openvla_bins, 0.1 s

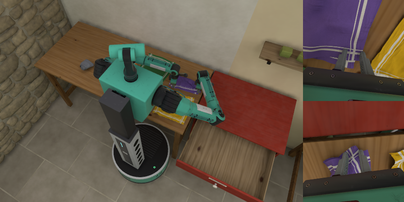R 402 -92 1880, 4 52 85, -39 79 -47, 25. L 194 -138 1916, 4 52 85, -26 83 -49, 30. Base. Camera 2385, -4 -52 -85

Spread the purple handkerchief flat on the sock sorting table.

128 128 129 128 128 128 48 129 128 128 128 127 128 46 128 128 128
